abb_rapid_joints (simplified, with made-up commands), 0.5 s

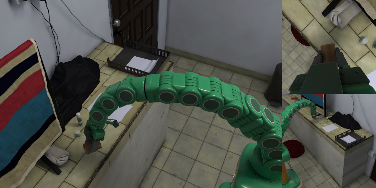R joints -18 17 -2 13 16 21 -42, 798 350 95, 19 29 -94, 85 -53 1, 44. Camera 255 867 1132, 34 -62 -71, -88 -47 -1
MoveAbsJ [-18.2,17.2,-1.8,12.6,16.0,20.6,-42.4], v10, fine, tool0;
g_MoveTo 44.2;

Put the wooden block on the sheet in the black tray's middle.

MoveAbsJ [-13.1,15.1,0.0,14.4,12.7,20.1,-38.3], v300, fine, tool0;
g_MoveTo 34.3;
